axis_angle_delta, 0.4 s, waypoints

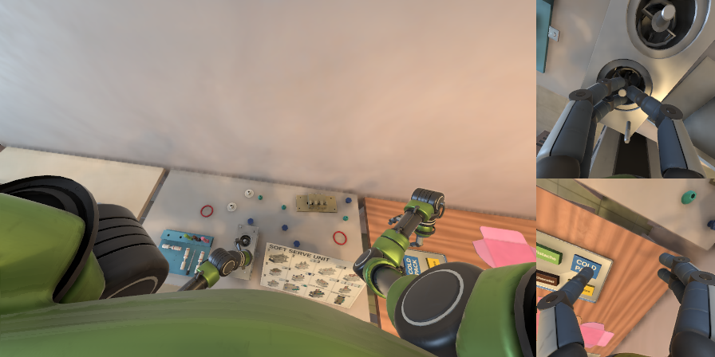R 395 -552 197, 0 0 -100, 87 50 0, 90, tips 0 -55 146, 12 53 147, -12 53 147. L 173 150 95, 3 14 -99, 40 -91 -12, 0, tips 0 9 145, 12 -10 148, -12 -4 145. Base. Camera 98 10 1022, 50 8 -86, 16 -99 0

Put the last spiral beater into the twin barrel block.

right position: 0.0 0.0 0.0; rotation: -0.25 -0.97 0.03 0.1; thumb: 0.0 0.0 0.0; index: 0.0 0.0 0.1; middle: 0.0 0.0 0.1
left position: 0.1 -0.1 0.1; rotation: -0.05 -0.06 1.00 7.6; thumb: 0.0 0.0 0.0; index: 0.0 0.1 0.0; middle: 0.0 0.0 0.0
base: 0.0 0.0 0.0
